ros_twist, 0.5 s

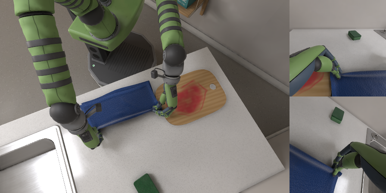R 308 -716 27, -21 24 -95, 65 -69 -32, 1, tips 14 27 147, 25 43 144, 6 45 144. L 497 -536 29, -38 -35 -86, -81 58 11, 0, tips 6 -32 145, 18 -43 144, 6 -50 144. Camera 543 -746 777, -14 31 -94, 93 38 -1

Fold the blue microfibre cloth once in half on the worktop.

right_twist: {linear: {x: 0.007, y: -0.010, z: 0.003}, angular: {x: -0.05, y: -0.05, z: 0.00}}
right_gripper: {position: 0.000}
right_thumb: {thumb_x: -0.004, thumb_y: -0.056, thumb_z: 0.007}
right_index: {index_x: 0.010, index_y: 0.049, index_z: 0.015}
right_middle: {middle_x: 0.001, middle_y: 0.038, middle_z: 0.008}
left_twist: {linear: {x: 0.009, y: -0.010, z: 0.001}, angular: {x: -0.05, y: -0.05, z: 0.00}}
left_gripper: {position: 0.000}
left_thumb: {thumb_x: -0.003, thumb_y: 0.062, thumb_z: 0.012}
left_index: {index_x: 0.006, index_y: -0.045, index_z: 0.016}
left_middle: {middle_x: 0.001, middle_y: -0.036, middle_z: 0.010}
